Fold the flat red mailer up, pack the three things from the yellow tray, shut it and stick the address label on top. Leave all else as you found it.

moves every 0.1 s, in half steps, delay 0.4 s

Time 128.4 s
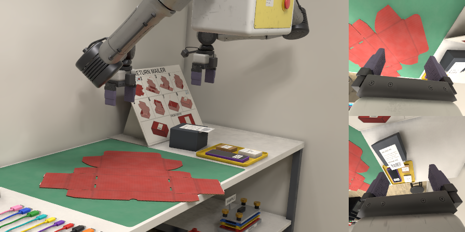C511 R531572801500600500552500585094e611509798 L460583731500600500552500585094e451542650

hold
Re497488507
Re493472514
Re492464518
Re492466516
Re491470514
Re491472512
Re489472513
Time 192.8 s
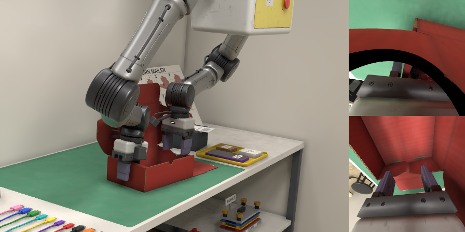C511 R509613700500600499423500563063e546549771 L473625656491599489562514577018e469551585

L499524494
L498526492
L498530492
L498532492
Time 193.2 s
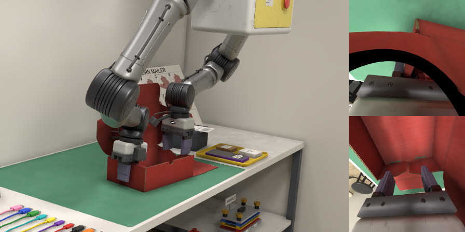C511 R509613700500600499423500563063e546549771 L473626656492599491562512578015e469551584

R508516498
R508512498
R508508498
R508504498
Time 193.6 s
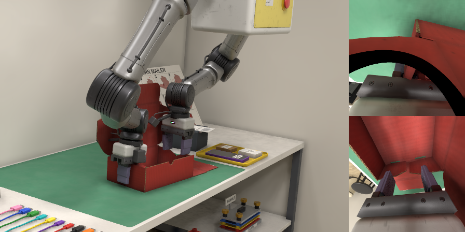C511 R509613700500600499423500563063e546549771 L473627656493599491562511578015e469551584

R508502498
R506500501
R506498499
hold
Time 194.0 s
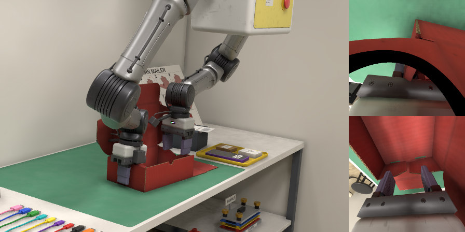C511 R509613700500600500423500563062e546549771 L473627656493599491562511578014e469552584

R502500500
L498528492
hold
hold
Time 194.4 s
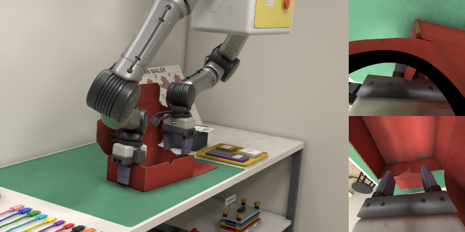C511 R510613700500600500423500563062e546549772 L473627656493599491562511578014e469552585

L498532492
L498534492
L498536490
hold
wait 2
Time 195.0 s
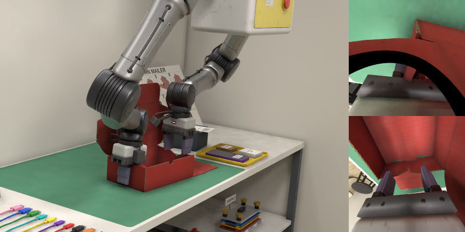C511 R510613700500600500423500563062e546549771 L473628656493599491562511578014e469552585

hold
R502508500 L499520494495500503518
R502514501 L501508496
L503500497
L504496501
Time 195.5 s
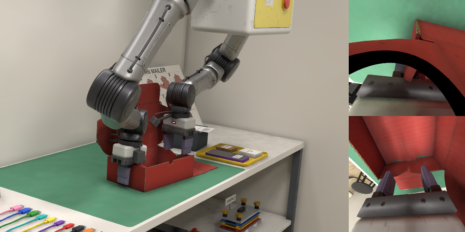C511 R510613700500600500423500563062e546549771 L473628656493599491562511578014e469552585

L507496503
L507500503
L504510501
L500518498
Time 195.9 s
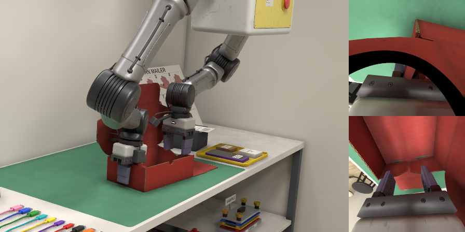C511 R510613700500600499422501563062e546549771 L473627656493599491562512578015e469552584

L500524498
L497528497
L497530497
hold
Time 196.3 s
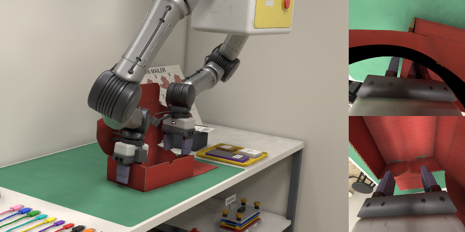C511 R510613700500600499423501563062e546549771 L474627657492599490562513577032e470552585

hold
R502512501
L500518498
L500512498
L500510500
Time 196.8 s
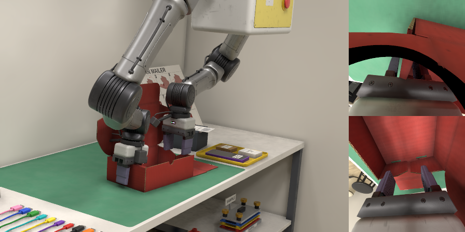C511 R510613700500600499422501563062e546549771 L474628656492599490562513577033e470552585

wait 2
R502516501 L497498497498500500479
L497486495
R502518501
L497500497
hold
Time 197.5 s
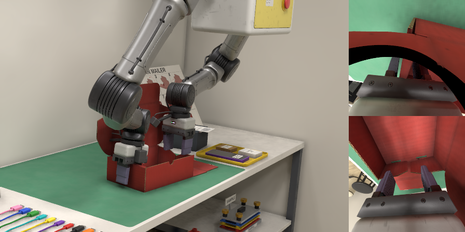C511 R510613700500600499422501563062e546549771 L474627656491599489562514577032e470552585

L495506495
L497512495
L497518497
L497524497
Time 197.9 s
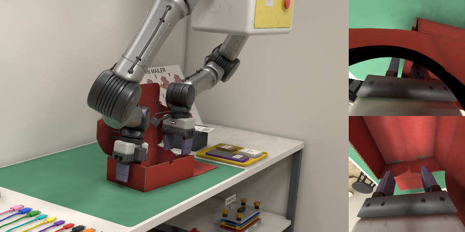C511 R510613700500600499422501563062e546549771 L474626656492599489562514577027e470552585

L497528495e498506511
L497530495
L496530493
R502514501 L496528493
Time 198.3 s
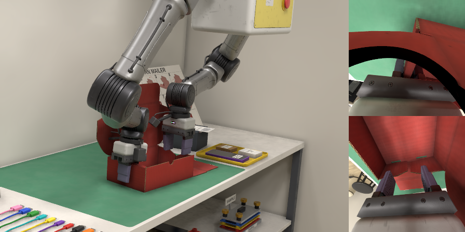C511 R510613700500600499423501563062e546549771 L473626656493599490562512578015e469551584

R502512501
R502508501
R502504501 L496526493
R502500501
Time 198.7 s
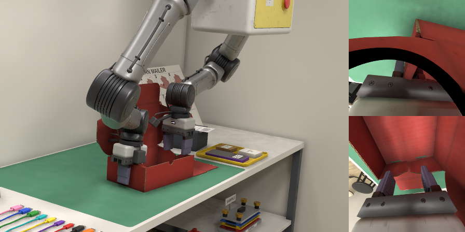C511 R510613700500600499422501563062e546549771 L473628656493599491562512578015e469551585

R502498501
R502498501
hold
hold
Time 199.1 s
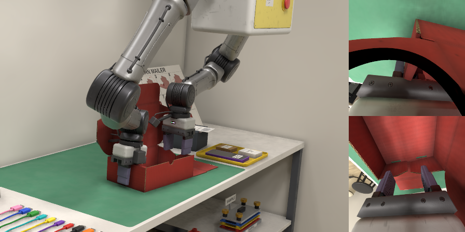C511 R510613700500600499423501563062e546549771 L473628656493599491562512578014e469552585

hold
hold
hold
R498500500
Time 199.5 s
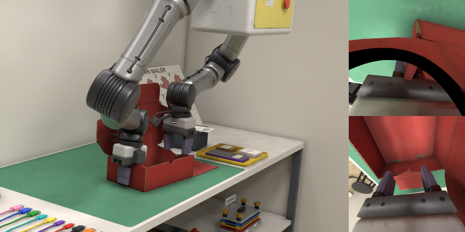C511 R510613700500600500423500563062e546549772 L473628656493599491562512578014e469552585

hold
hold
hold
R501488504500500500460 L498522492
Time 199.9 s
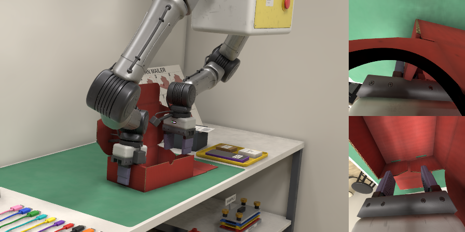C511 R510613700500600500423500563062e546549772 L473628656493599491562512578014e469552585

R502474508500504500460 L499520494
R513464520500518500460
R526466533500536500500e538488530
R541478542500550500460
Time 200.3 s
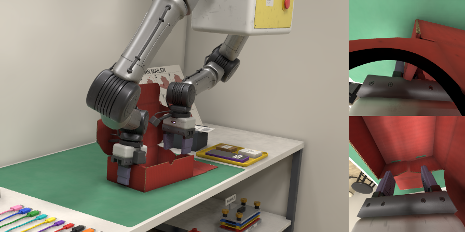C511 R510613700500600500423500563062e546549771 L473628656493599491562512578014e469552585

R548490546500560500460
R552500547500564500463
R550504548500564500500
R546508547500562500500
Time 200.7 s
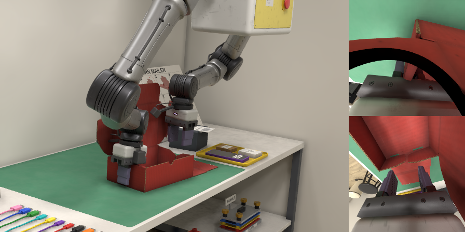C511 R512606704500600500432500573046e550547776 L473628656493599491562512578014e469552585

R542512548500562500500
R537520545500564500500e564484511
R531526544500564500500
R525532543500564500500
